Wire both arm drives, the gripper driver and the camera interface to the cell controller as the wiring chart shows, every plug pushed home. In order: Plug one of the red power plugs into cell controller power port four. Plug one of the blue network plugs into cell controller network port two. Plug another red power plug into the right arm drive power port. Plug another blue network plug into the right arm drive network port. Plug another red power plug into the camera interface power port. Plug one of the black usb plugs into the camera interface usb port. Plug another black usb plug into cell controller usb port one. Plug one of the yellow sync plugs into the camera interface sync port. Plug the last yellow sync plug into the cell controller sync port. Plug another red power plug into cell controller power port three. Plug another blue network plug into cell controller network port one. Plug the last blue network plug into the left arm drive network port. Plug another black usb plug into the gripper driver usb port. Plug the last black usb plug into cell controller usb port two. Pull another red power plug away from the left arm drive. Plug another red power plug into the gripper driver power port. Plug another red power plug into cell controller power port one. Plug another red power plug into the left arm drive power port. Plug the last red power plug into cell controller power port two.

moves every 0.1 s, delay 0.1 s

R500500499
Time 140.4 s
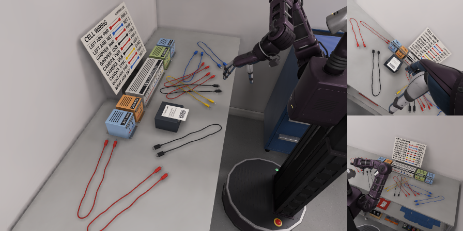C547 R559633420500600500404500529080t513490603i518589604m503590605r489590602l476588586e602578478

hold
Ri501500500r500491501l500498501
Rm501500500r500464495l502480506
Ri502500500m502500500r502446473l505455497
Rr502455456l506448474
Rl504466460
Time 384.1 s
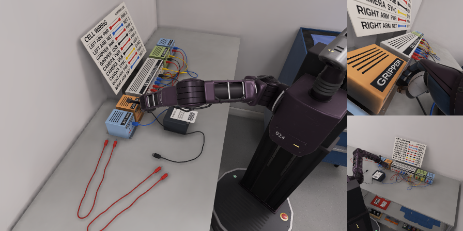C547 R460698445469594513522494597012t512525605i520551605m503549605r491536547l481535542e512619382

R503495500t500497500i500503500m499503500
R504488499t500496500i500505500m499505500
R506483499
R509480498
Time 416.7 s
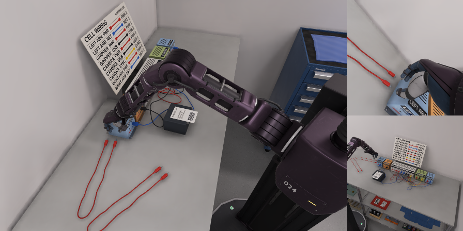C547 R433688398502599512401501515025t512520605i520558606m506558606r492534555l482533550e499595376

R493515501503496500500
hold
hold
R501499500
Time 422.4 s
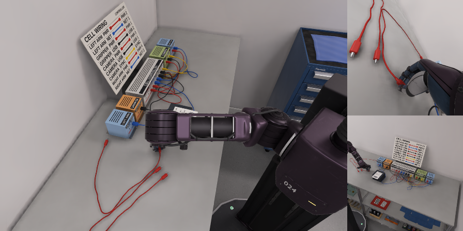C547 R484705389497598518401499486007t512529604i520549605m505549605r491535547l482535543e491615344

hold
R502501499
hold
hold
Rt501511497i499494498m500495498
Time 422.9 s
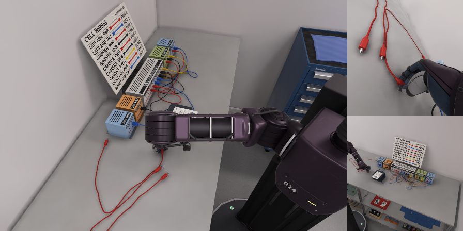C547 R485706388497598518401500485007t512529604i520549605m505549605r491535547l482535543e490616345

Rt500504499i499498499m500498499
Rt500499500i500501500m500501500
R501499499t500497500i500504500m500503500
Rt500495500i500505500m500505500
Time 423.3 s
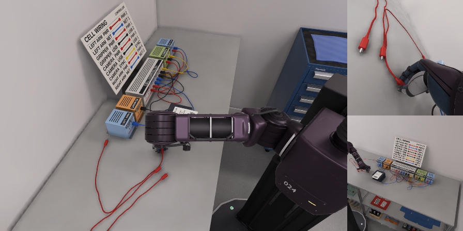C547 R485706388497598518401500485011t512527605i520551605m505550605r491535547l482535543e490616345

Rt500492500i500509500m500509500r500500503l500500502
Rt500494500i500506500m500507500r500499503l500499503
Rm500504500r500499506l500498505
Rl500499503
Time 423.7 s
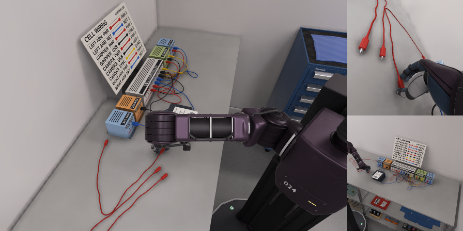C547 R485706388497598518401500485025t512520605i520558605m505558605r492534551l482534546e490616345

Rr500499504l500500503
Rr500500502l500500502
Rr500500502
R501499500
R501498500l501500501
R501497499
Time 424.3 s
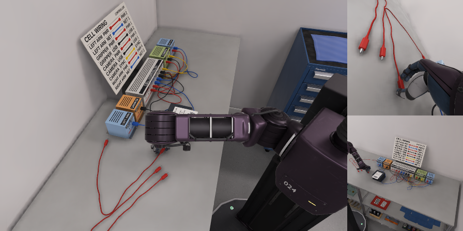C547 R485706388497598518401500485026t512520605i520559605m505558605r492534555l482533549e490616345

hold
hold
hold
R500488500
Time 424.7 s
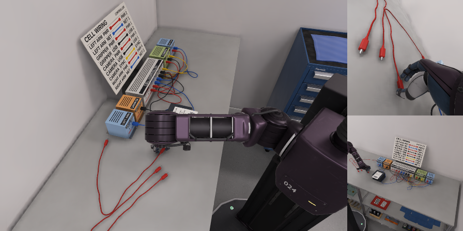C547 R485706388497598518401500485026t512520605i520559605m505558605r492534556l482533550e490615345

R498476500
R485470500500502500500
R470474500500504500500e507471487
R456481500500506500500e507475490
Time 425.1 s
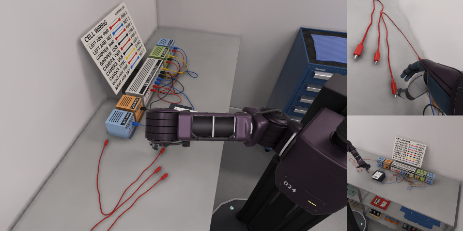C547 R481697388498598518401500487026t512520605i520559605m505558605r492534556l482533550e493607340

R449487500500507500500e506482494
R446491500500508500500e504489498
R446492501500508500500e502493503
R447493504500508500500e499497512
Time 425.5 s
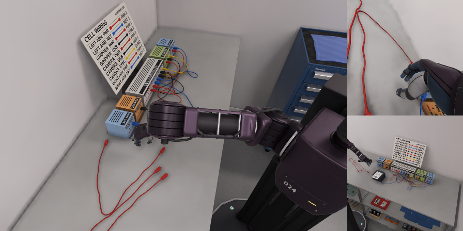C547 R461692388500599517400501496026t512520605i520559605m505558605r492534556l482533550e494601340

R447495509500507500500e497500523
R449497514500506501500e496503533
R450498519500505501500e496508541
R452498521501505501500e494520533
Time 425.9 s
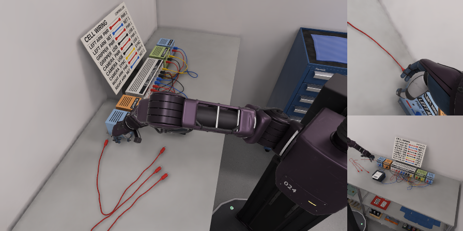C547 R440691392502599517400501506026t512520605i520559605m505558605r492534556l482533550e493601351

R456499521501504501500e492535517
R464502518501503501500e492542507
R475504514
R487503508
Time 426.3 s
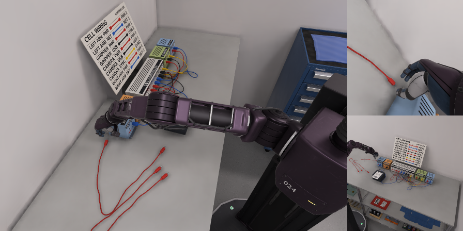C547 R423691399503598518401501511026t512520605i520559605m505558605r492534556l482533550e490615356

hold
hold
hold
R502500500
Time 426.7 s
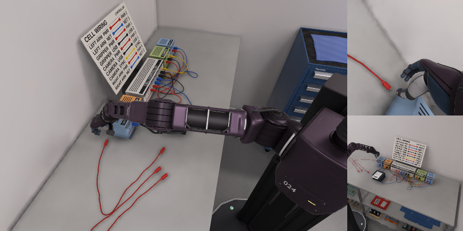C547 R420692401502598517401501511026t512520605i520559605m505558605r492534556l482533550e490617357

hold
hold
hold
R502506498
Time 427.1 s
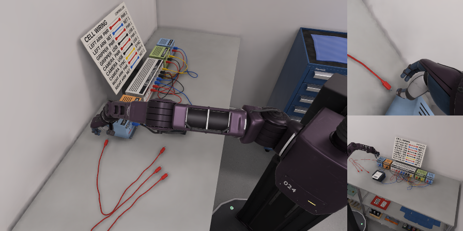C547 R420692401502598517401500511026t512520605i520559605m505558605r492534556l482533550e490617357

R502514496500501500500
R502520495e498522494
R501522495500501501500e498525493
R501521496
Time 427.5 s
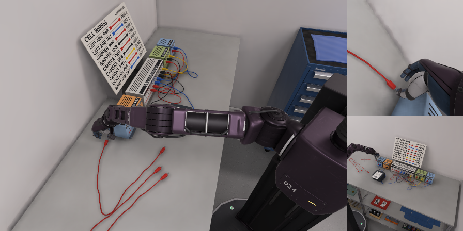C547 R421699399503598517401500512026t512520605i520559605m505558605r492534556l482533550e489623355

R501519498e501525497
R502514499e501522496
R502511499
R501505499
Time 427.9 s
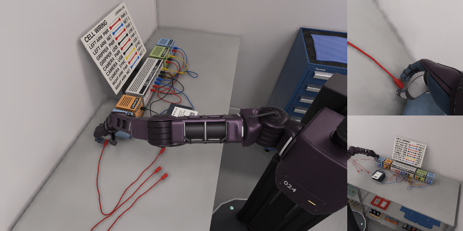C547 R421706399502598517401500512026t512520605i520559605m505558605r492534556l482533550e490631354

R501501500
hold
hold
R502501499t501506500i500495500m500495500
R502502499e501506499
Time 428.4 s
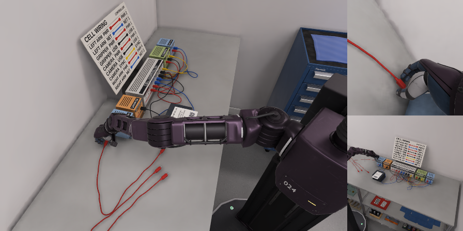C547 R421706399502598517401500512024t512521605i520558605m505558605r492534556l482533550e490632354

Rt500506500i500494500m500495500e501507498
Rt500506500i499494500m500494500
Rt500505500i499494500m500495500
Rt500505500i500494500m500494500
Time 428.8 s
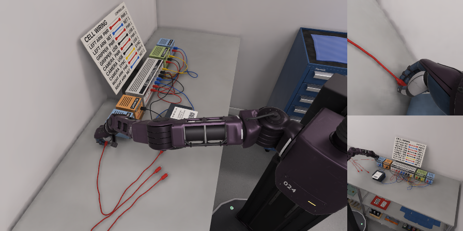C547 R421707399502598517401500512010t513528605i520551606m505551606r492534556l482533550e490633353

Rt500502499i500498499m500499499
Rt501507497i500497498m500497498r500500499
Rt501513495i499495498m500495497r500500497l500500498
Rt502515495i499494498m500494497
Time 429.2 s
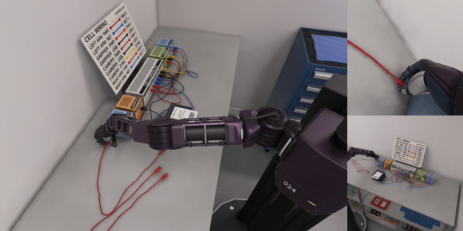C547 R421707399502598517401500512008t513529604i520549605m505550605r492534555l482533549e490633353

hold
Ri498493497r500500498l501500498
Rr500500498
R503496497r500500498l501500498
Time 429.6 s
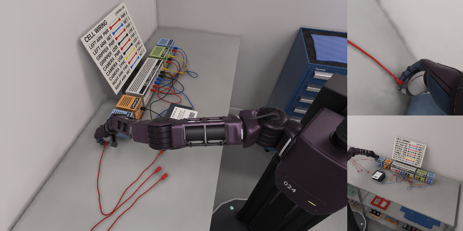C547 R421707399502598517401500512007t513529604i520549605m506550605r492534552l483533547e490633353

R507491494
R516489490i499493498r500500498l500500498
R527491486
R536495485
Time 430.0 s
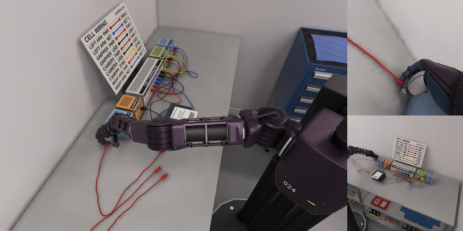C547 R426704395502598517401500512007t513530604i520550605m506550605r492534550l482533545e490627347

R543498483t501513496r500501498l500501499
R547499484
R550499486e506494470
R550499493
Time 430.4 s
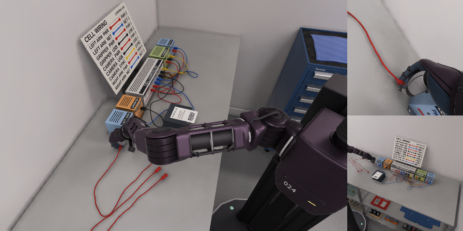C547 R444703390501598518401499512007t513530604i520549605m506550605r492535548l482534544e492623333

R550500501
R550500508r500501499l500501499
R549499510499501499500
R545500510e499507504
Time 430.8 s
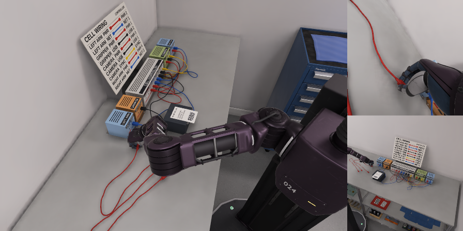C547 R463703392501598517401499512007t513530604i520549605m506550605r492535547l482535543e493625328

R538503508500500499500e498506507
R529507505500498499500
R520509501500497500500
R511507499
